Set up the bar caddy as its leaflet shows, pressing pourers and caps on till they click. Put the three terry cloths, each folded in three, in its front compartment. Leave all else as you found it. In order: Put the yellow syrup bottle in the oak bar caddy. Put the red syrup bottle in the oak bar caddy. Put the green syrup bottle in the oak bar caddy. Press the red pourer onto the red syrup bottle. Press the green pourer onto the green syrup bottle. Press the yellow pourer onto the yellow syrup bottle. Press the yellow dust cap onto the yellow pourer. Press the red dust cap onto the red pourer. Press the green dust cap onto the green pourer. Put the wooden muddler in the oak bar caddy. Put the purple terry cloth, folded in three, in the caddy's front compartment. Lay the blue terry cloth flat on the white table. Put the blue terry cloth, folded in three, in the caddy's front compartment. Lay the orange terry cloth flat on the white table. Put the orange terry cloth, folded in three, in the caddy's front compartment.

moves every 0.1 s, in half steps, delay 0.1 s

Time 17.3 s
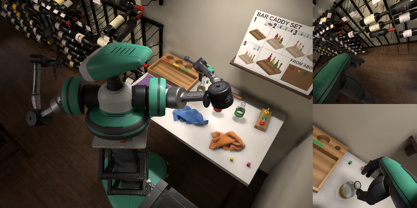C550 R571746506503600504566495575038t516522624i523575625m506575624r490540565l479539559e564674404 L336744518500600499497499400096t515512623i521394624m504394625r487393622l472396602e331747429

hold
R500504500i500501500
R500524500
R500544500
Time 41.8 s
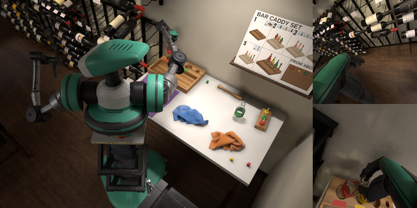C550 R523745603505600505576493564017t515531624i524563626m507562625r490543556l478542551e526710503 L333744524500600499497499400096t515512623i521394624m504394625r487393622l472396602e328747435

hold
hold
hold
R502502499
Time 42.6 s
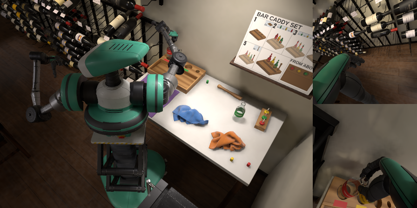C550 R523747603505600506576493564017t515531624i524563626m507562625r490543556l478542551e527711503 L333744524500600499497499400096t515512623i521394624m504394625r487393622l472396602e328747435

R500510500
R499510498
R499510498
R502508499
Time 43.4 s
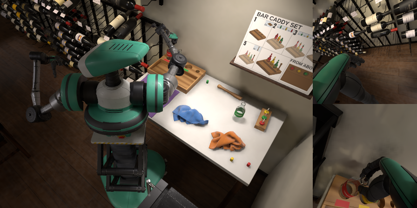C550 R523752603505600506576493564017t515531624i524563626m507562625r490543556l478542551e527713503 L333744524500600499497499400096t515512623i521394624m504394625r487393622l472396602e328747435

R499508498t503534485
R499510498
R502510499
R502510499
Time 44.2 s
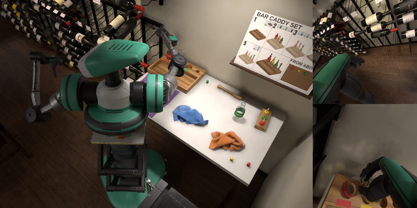C550 R523756603505600506576492564017t514531624i524563626m506562625r490543556l478542551e527715502 L333744524500600499497499400096t515512623i521394624m504394625r487393622l472396602e328747435

hold
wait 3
Rt504528489i497481493m500488495
R499500498t501512496i499492497m500495498
Rt500499500i500501500m500501500
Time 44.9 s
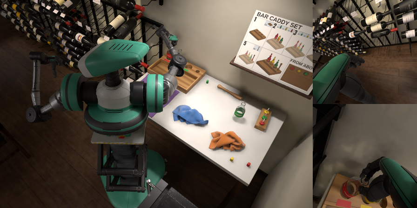C550 R523755603505600506576493564017t514531624i524563626m506562625r490543556l478542551e527715502 L333744524500600499497499400096t515512623i521394624m504394625r487393622l472396602e328747435

Rt500499500
Rt500499500i499502500m500502500
Rt500498500i499502500m500502500
Rt500495500i499504500m500504500
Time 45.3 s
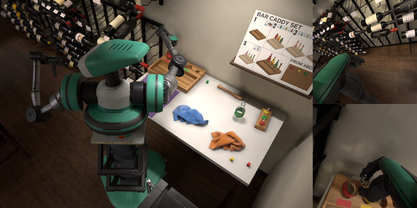C550 R523755603505600506576493564021t514529624i524565626m506564625r490543556l478542551e527715502 L333744524500600499497499400096t515512623i521394624m504394625r487393622l472396602e328747435

Rt501492500i500508499m500509500r500499502l500500503
Ri500508499m501508500r500498506l501498505
Rt501497500i500504499m501504500r500498504l501497504
Ri500500501r500498506l501498504
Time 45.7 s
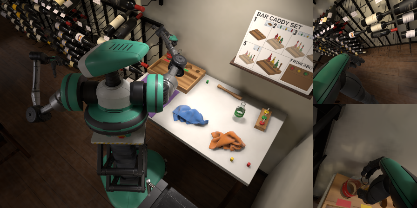C550 R523756603505600506576493564036t515522624i523573625m506573625r490542558l478541554e527715502 L333744524500600499497499400096t515512623i521394624m504394625r487393622l472396602e328747435

Ri500498500m500499500r500499505l500499504
Rl500500503
Rr500500502
R500498500r500500501
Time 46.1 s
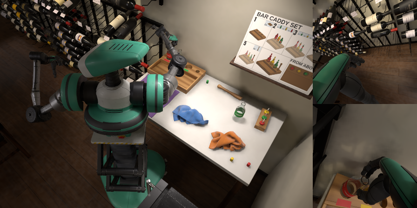C550 R523756603505600506576493564036t515521624i523572625m506573625r490540565l478539559e527715502 L333744524500600499497499400096t515512623i521394624m504394625r487393622l472396602e328747435

R500484500
R499468498
R498458496
R498458496
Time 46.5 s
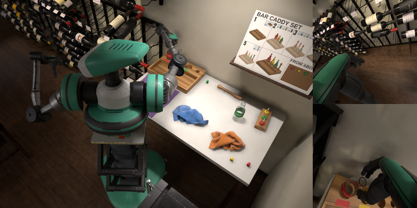C550 R523751603505600506576493564036t515521624i523572625m506573625r490540566l478539559e527714502 L333744524500600499497499400096t515512623i521394624m504394625r487393622l472396602e328747435

R499470498
hold
hold
hold
hold
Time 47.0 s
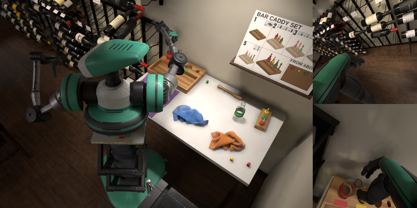C550 R523747603505600506576493564036t515521624i523572625m506573625r490540566l478539559e527711503 L333744524500600499497499400096t515512623i521394624m504394625r487393622l472396602e328747435

hold
R500500500
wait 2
R500492478t500497500i500503500m500503500
R499484455498500501500t500495500i500505500m500505500
R503478440
R504476437496502500500
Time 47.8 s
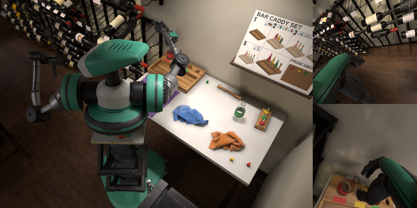C550 R523745598505600505576493564041t515519624i523575625m506575625r490540566l478539559e531712501 L333744524501600499497499400096t515512623i521394624m504394625r487393622l472396602e328747435

R506478434e550498470
R511482434496502502500e551496464
R524488433
R536494434498502501500
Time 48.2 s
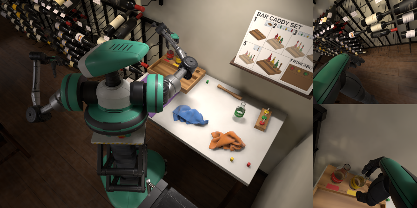C550 R524741585505600504577493563046t515517624i523577625m506578625r490540566l478539559e543713494 L333744524501600499497499400096t515512623i521394624m504394625r487393622l472396602e328747435

R543500430498504501500
R544500428498506501500
R547500426498506501500
R550500422498504501500
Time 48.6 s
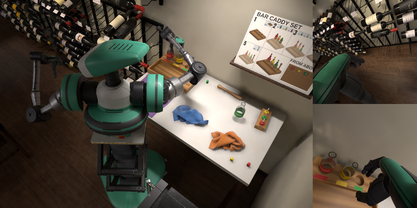C550 R532740570505600504579494561046t515517624i523577625m506578625r490540566l478539559e554714483 L333744524501600499497499400096t515512623i521394624m504394625r487393622l472396602e328747435

R552500419498504501500
R553500416498506501500
R556498412498506501500
R558498411498506501500
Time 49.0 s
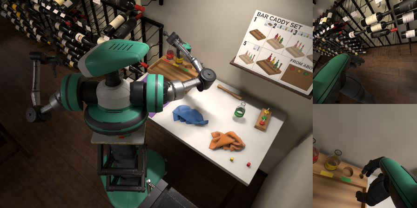C550 R543740554505600504581494559046t515517624i523577625m506578625r490540566l478539559e565713467 L333744524501600499497499400096t515512623i521394624m504394625r487393622l472396602e328747435

R559498409498506501500
R560498408498506501500
R560498408
R560498408500504500500e501452380
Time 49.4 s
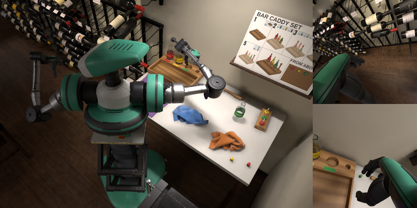C550 R555740535505600503583494555046t515517624i523577625m506578625r490540566l478539559e572706445 L333744524501600499497499400096t515512623i521394624m504394625r487393622l472396602e328747435

R560500408500506500500e488456382
R559500411498506501500e479464387
R559498411498506501500
R559498411500506500500
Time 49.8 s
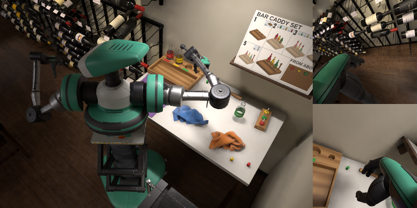C550 R568740516505600503585494553046t515517624i523577625m506578625r490540566l478539559e570696419 L333744524501600499497499400096t515512623i521394624m504394625r487393622l472396602e328747435

R561500414500506500500
R561500419
R563498422500504500500
R567500425500504500500e452498435
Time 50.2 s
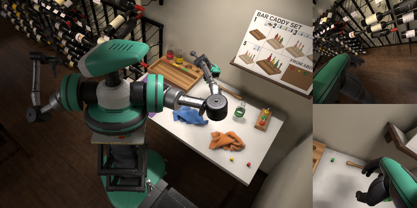C550 R581740498505600503587495550046t515517624i523577625m506578625r490540566l478539559e561691398 L333744524501600499497499400096t515512623i521394624m504394625r487393622l472396602e328747435

R570500427500504500500e457506443
R571502432500504500500
R569502437
R568502440499504498500
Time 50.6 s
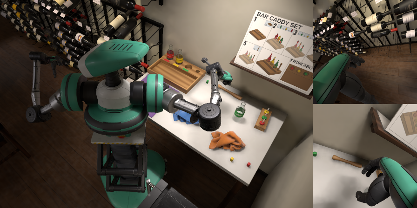C550 R597740481505600502588495547046t515517624i523577625m506578625r490540566l478539559e550691384 L333744524500600499497499400096t515512623i521394624m504394625r487393622l472396602e328747435

R565500444
R561502448500504500500
R558504452
R555506454
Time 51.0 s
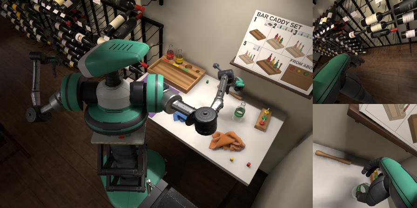C550 R609741470505600502589495545046t515517624i523577625m506578625r490540566l478539559e547691382 L333744524500600499497499400096t515512623i521394624m504394625r487393622l472396602e328747435

R550512458
R547522464
R542528469
R536526474
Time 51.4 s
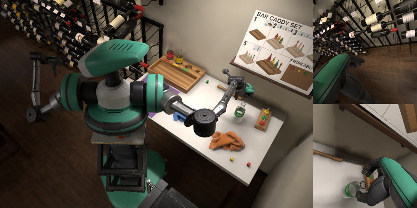C550 R620743461504600502589495545046t515517624i523577625m506578625r490540566l478539559e546692380 L333744524501600499497499400096t515512623i521394624m504394625r487393622l472396602e328747435

R524516485e502512499
Re502510499
hold
hold
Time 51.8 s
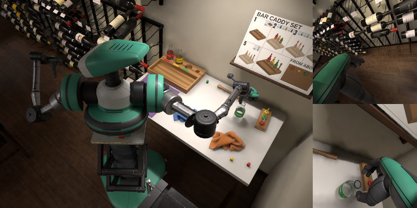C550 R625747458504600502589495545046t515517624i523577625m506578625r490540566l478539559e547694381 L333744524500600499497499400096t515512623i521394624m504394625r487393622l472396602e328747435

hold
hold
R500520500
R500540500
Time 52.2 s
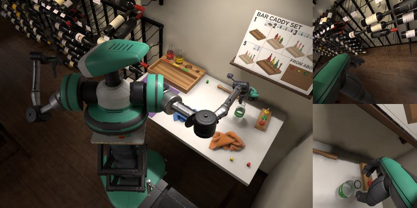C550 R625747458505600502589495545046t515517624i523577625m506578625r490540566l478539559e547694381 L333744524500600499497499400096t515512623i521394624m504394625r487393622l472396602e328747435

R500548500
R500544500
R500528500
hold
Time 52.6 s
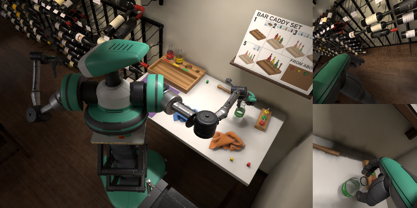C550 R625757458504600502589495545046t515517624i523577625m506578625r490540566l478539559e548696381 L333744524500600499497499400096t515512623i521394624m504394625r487393622l472396602e328747435

hold
hold
Rt500506500i500495500m500495500
Rt500511500i500490500m500489500
Rt500512500i500489500m500489500
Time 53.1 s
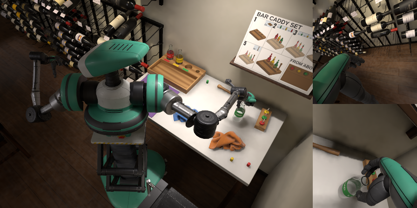C550 R625757458505600502589495545040t515519624i523574625m506575625r490540566l478539559e548696381 L333744524500600499497499400096t515512623i521394624m504394625r487393622l472396602e328747435

Rt500510500i500489500m500488500
Rt500509500i500490500m500490500
Rt500502500i500499500m500498500
Rt501513496i499496498m500495497r500500499l500500499
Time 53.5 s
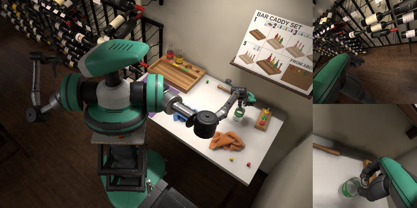C550 R625757458505600502589495545020t515528625i524563626m506563626r490540566l478539559e548696381 L333744524500600499497499400096t515512623i521394624m504394625r487393622l472396602e328747435

Rt503528489i498489496m499489494r500500497l501500497
Rt505537482i497482493m499482491
Rt504534483i497481493m499482491r500500497l501501497
Rt504535483i497479492m499480490r500500497l501500498
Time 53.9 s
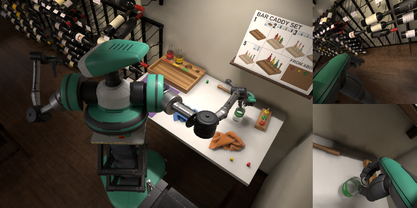C550 R625757458505600502589495545017t515532623i523564625m506564625r490540563l479539557e548696381 L333744524500600499497499400096t515512623i521394624m504394625r487393622l472396602e328747435

Rl500500498
Rr500500497l500500498
hold
Rm499481491r500501497l500501498
R500486500
R497460499
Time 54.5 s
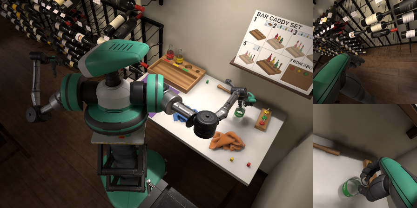C550 R625757458505600502589495545016t515532624i523564625m505563625r490541558l479540553e548696381 L333744524500600499497499400096t515512623i521394624m504394625r487393622l472396602e328747435

R494444501r500501499l500501499
R489440501
R480448508e490494494
R465456520r499501499l500501499
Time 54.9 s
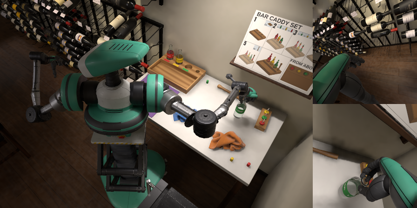C550 R624746458505600502589495545016t515532624i523564625m504562625r490542557l478541552e547693380 L333744524500600499497499400096t515512623i521394624m504394625r487393622l472396602e328747435

R448466534
R434472546
R428482556
R430492561
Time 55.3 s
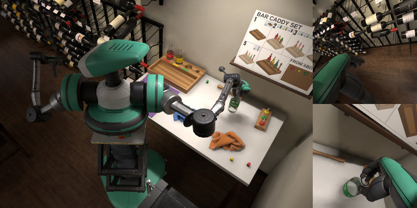C550 R612740466505600502589495544016t515532624i523564625m504562625r490542556l478542551e545691380 L333744524500600499497499400096t515512623i521394624m504394625r487393622l472396602e328747435

R436496563t503536483r500501500e524496521
R435498565e531500529
R432498569e535496538
R430498574e543498548
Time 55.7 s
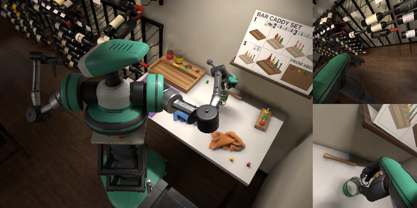C550 R598740479505600502589494544016t515532624i523564625m504562625r490543556l478542551e550690384 L333744524500600499497499400096t515512623i521394624m504394625r487393622l472396602e328747435

R431496576e548502558
R432498578e551506568
R435500579498500501500
R437500582
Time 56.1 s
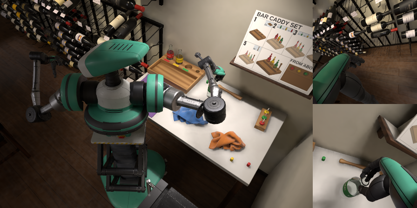C550 R582739498505600502589494544016t515532624i523563625m504562625r490543556l478542551e562690400 L333744524500600499497499400096t515512623i521394624m504394625r487393622l472396602e328747435

R441498587t502535483
R447498588
R453500587500498500500
R458500592
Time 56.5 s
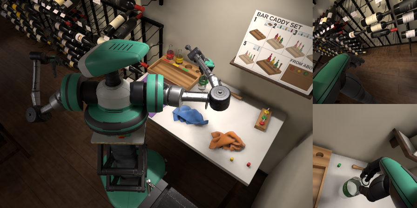C550 R571739514505600502589495544016t513532623i523563625m504562625r490543556l478542551e569694417 L333744524500600499497499400096t515512623i521394624m504394625r487393622l472396602e328747435

R463498594500498500500
R467498594500496500500
R471500592
R473498591
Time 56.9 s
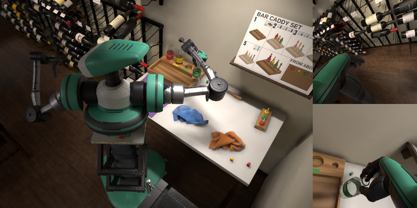C550 R564739534505600502589495546016t512532623i523563625m503563625r490543556l478542551e572704440 L333744524500600499497499400096t515512623i521394624m504394625r487393622l472396602e328747435

R475498587502498499500
R480498583t506535483i497480492m502481491e474520581
R482498577502498499500
R484498574
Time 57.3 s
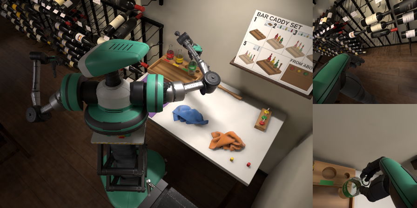C550 R559740552505600502588495547016t512532623i523563625m506563625r490543556l478542551e568712461 L333744524500600499497499400096t515512623i521394624m504394625r487393622l472396602e328747435

R489504569
R493510565
R496514558t508536483m498481490
R499514555
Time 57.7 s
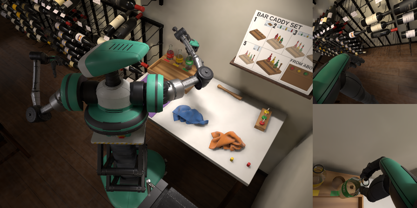C550 R557742567505600501588495547017t512531624i523562625m508563626r490543556l478542551e560714474 L333744524500600499497499400096t515512623i521394624m504394625r487393622l472396602e328747435

R501510540
R500504518
hold
hold
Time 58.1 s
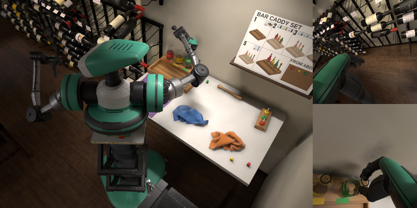C550 R556744574505600502588495547017t513531624i523562625m509563625r490543556l478542551e556715481 L333744524500600499497499400096t515512623i521394624m504394625r487393622l472396602e328747435

R502498499t507536483m496482491
hold
hold
R501498502
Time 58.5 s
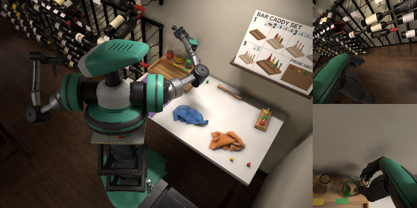C550 R557744573505600502588495547017t515531624i523563625m505562625r490543556l478542551e556715480 L333744524500600499497499400096t515512623i521394624m504394625r487393622l472396602e328747435

R504500503499500498500t506537482m500482491
R507504505498500496500
R505506506498500496500
R505506504
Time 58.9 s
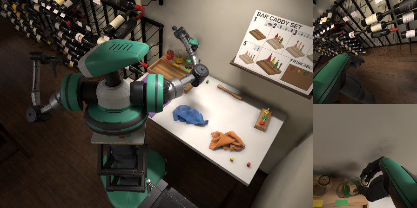C550 R558745574506600501588494547016t516531624i522563625m503560624r490543556l478542551e555715481 L333744524500600499497499400096t515512623i521394624m504394625r487393622l472396602e328747435

R503508501499500498500
R500510500t503537482m502484492
R499510498
R499508498
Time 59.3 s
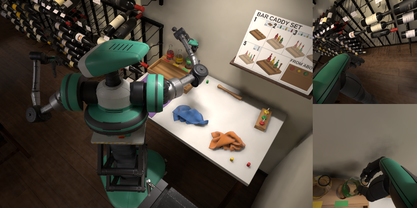C550 R558747575507600501588493547016t517531624i522563625m504561625r490543556l478542551e555716482 L333744524500600499497499400096t515512623i521394624m504394625r487393622l472396602e328747435

R500512500
R500498500t502537482m500484492
hold
hold
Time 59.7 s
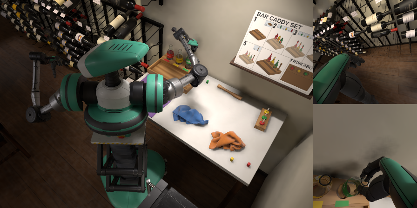C550 R558747575508600501588493547016t516531624i523563625m504561625r490543556l478542551e555716482 L333744524501600499497499400096t515512623i521394624m504394625r487393622l472396602e328747435

hold
hold
Rt502536482
R502498499
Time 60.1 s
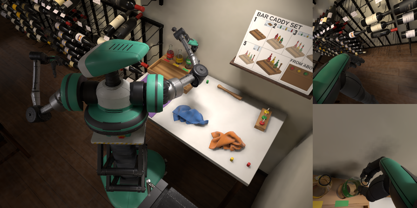C550 R558747575507600501588493547016t516531624i523563625m504561625r490543556l478542551e555716482 L333744524500600499497499400096t515512623i521394624m504394625r487393622l472396602e328747435

R502496499502500504500
R502496499503500505500
R500496500
hold
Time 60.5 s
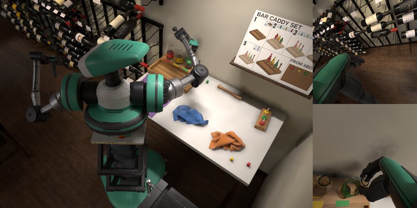C550 R558747575505600502588495547016t514531624i523563625m504561625r490543556l478542551e555716481 L333744524500600499497499400096t515512623i521394624m504394625r487393622l472396602e328747435

hold
hold
hold
R500504500
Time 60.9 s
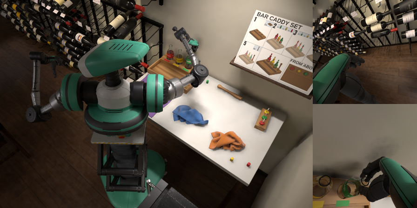C550 R558747575505600502588495547016t514531624i523563625m504562625r490543556l478542551e555716481 L333744524500600499497499400096t515512623i521394624m504394625r487393622l472396602e328747435

R500508500
R499510498t503536483i498479491m501483491
R501510497
R502510499
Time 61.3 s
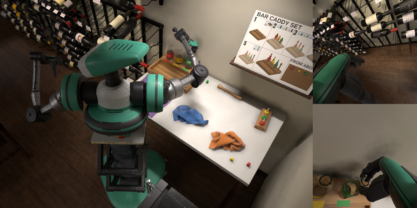C550 R558748575505600502588495547016t513532624i524562625m504562625r490543556l478542551e555717481 L333744524500600499497499400096t515512623i521394624m504394625r487393622l472396602e328747435

R500510500
R500510500
R499510498t507534484m501481491
R499508498
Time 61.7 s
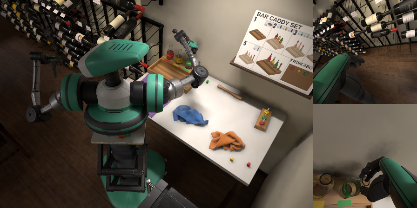C550 R558751575505600502588495547015t510532623i525561624m504562625r490543556l478542551e555718481 L333744524500600499497499400096t515512623i521394624m504394625r487393622l472396602e328747435

R500510500
R500510500t509534484
R500510500
R499510498
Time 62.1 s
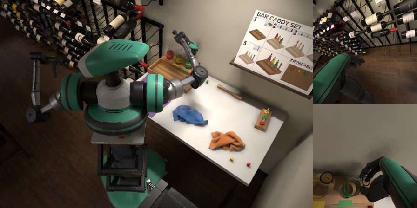C550 R558753575505600502588495547015t511532623i525561625m504562625r490543556l478542551e555719480 L333744524500600499497499400096t515512623i521394624m504394625r487393622l472396602e328747435

R499510498
R500508500
R500508500
R499508498
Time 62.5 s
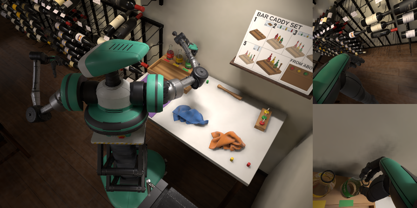C550 R558755575505600502588495547015t512532623i525562625m504562625r490543556l478542551e555720480 L333744524500600499497499400096t515512623i521394624m504394625r487393622l472396602e328747435

R500498500t509535484i495479492
hold
hold
hold
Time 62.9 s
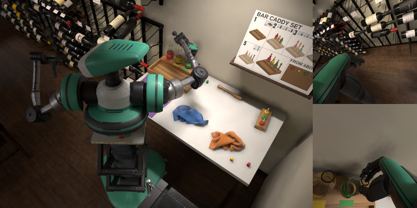C550 R558755575505600502588495547016t514531624i523563625m503561625r490543556l478542551e555720480 L333744524500600499497499400096t515512623i521394624m504394625r487393622l472396602e328747435

hold
R502500499
Rt503529489i497482493m502486493
Rt501512497i499493498m501495498
